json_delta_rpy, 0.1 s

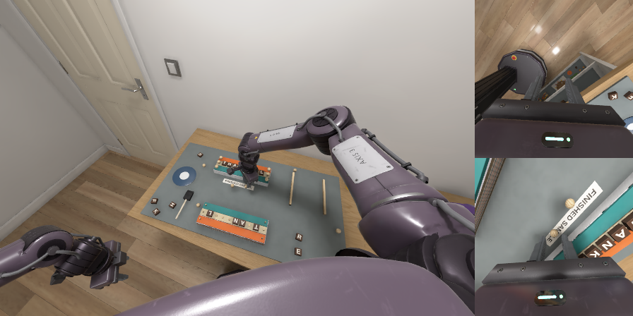R 542 -174 858, 0 1 -100, 97 22 0, 31. L 293 336 910, -1 1 -100, 99 10 -1, 47. Base. Head -14 50. Camera 131 -17 1577, 62 -16 -77, -25 -97 0

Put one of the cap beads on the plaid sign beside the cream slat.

{"right": {"position": {"x": -0.2, "y": -0.2, "z": -1.3}}}
